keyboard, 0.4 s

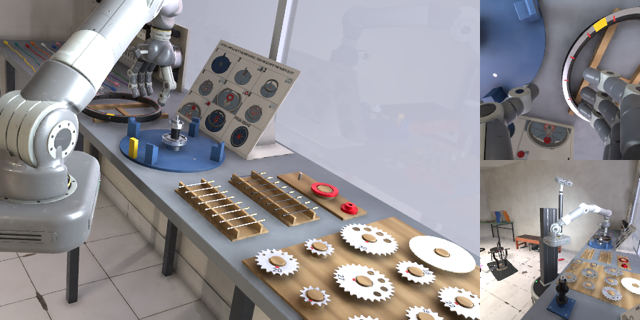R -207 442 1522, -5 100 2, -79 -6 62, 62, tips 0 -44 176, 30 41 178, 0 41 178, -30 41 178. Base. Camera 552, 6 38 92, 99 -15 0

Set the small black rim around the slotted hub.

> a10 f12 w16 q1
